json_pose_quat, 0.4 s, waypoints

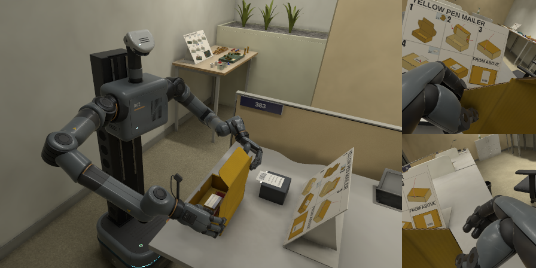R 678 -213 164, 14 81 -57, 98 -18 0, 36, tips 16 21 123, 26 73 124, 6 73 124, -15 74 121. L 613 129 162, 31 -76 -57, -93 -37 -1, 0, tips 18 -38 122, 24 -51 123, 6 -52 124, -13 -53 120. Base. Camera 1045 -814 875, -52 70 -49, 78 62 5
{"right": {"position": [0.678, -0.213, 0.164], "rotation": [0.298, -0.680, -0.569, -0.354], "gripper": 0.036, "thumb": [0.016, 0.021, 0.123], "index": [0.026, 0.073, 0.124], "middle": [0.006, 0.073, 0.124], "ring": [-0.015, 0.074, 0.121]}, "left": {"position": [0.613, 0.129, 0.162], "rotation": [0.254, 0.734, -0.498, 0.386], "gripper": 0.000, "thumb": [0.018, -0.038, 0.122], "index": [0.024, -0.051, 0.123], "middle": [0.006, -0.052, 0.124], "ring": [-0.013, -0.053, 0.120]}, "base": [0.000, 0.000, 0.000]}

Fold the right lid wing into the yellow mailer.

{"right": {"position": [0.673, -0.185, 0.164], "rotation": [0.303, -0.675, -0.574, -0.352], "gripper": 0.027, "thumb": [0.017, 0.027, 0.123], "index": [0.025, 0.068, 0.124], "middle": [0.006, 0.070, 0.124], "ring": [-0.014, 0.067, 0.121]}, "left": {"rotation": [0.254, 0.735, -0.498, 0.385], "thumb": [0.022, -0.062, 0.111], "index": [0.023, -0.037, 0.117], "middle": [0.006, -0.043, 0.120], "ring": [-0.013, -0.050, 0.119]}}
